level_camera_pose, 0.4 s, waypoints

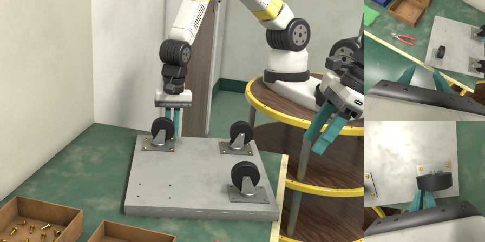R 0 605 1279, 0 100 -6, -100 -1 -10, 11. L 323 427 904, -41 91 -1, -2 0 100, 56. Camera 655, 2 40 92, 100 -6 0
R500651570500600494400499490011 L581607476459591499498500600056

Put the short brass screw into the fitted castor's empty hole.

R500653570500600495400500490000
